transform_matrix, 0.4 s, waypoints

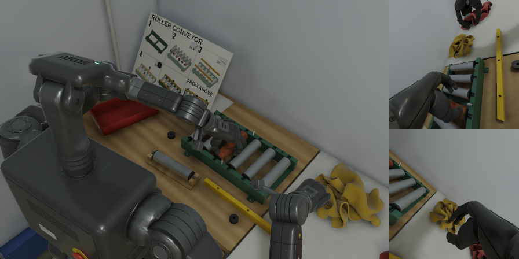R 393 -409 138, 26 -13 -96, 95 -15 28, 26, tips 15 26 124, 23 67 126, 6 67 126, -10 40 66, -21 39 59. L 450 -122 121, 16 3 -99, -53 84 -6, 41, tips 15 -19 124, 24 -75 125, 6 -75 125, -10 -40 66, -21 -39 60. Base. Camera -247 -435 1026, 58 36 -73, 54 -84 1
right matrix: 0.176 0.949 0.261 0.393 0.981 -0.147 -0.127 -0.409 -0.082 0.278 -0.957 0.138; gripper: 0.026; thumb: 0.015 0.026 0.124; index: 0.023 0.067 0.126; middle: 0.006 0.067 0.126; ring: -0.010 0.040 0.066; little: -0.021 0.039 0.059
left matrix: -0.832 -0.532 0.159 0.450 -0.534 0.845 0.033 -0.122 -0.152 -0.057 -0.987 0.121; gripper: 0.041; thumb: 0.015 -0.019 0.124; index: 0.024 -0.075 0.125; middle: 0.006 -0.075 0.125; ring: -0.010 -0.040 0.066; little: -0.021 -0.039 0.060
base: 0.000 0.000 0.000

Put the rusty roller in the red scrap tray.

right matrix: 0.176 0.949 0.260 0.392 0.981 -0.147 -0.127 -0.409 -0.082 0.278 -0.957 0.138
left matrix: -0.970 -0.042 0.241 0.511 -0.047 0.999 -0.014 -0.104 -0.240 -0.025 -0.970 0.111; thumb: 0.015 -0.018 0.124
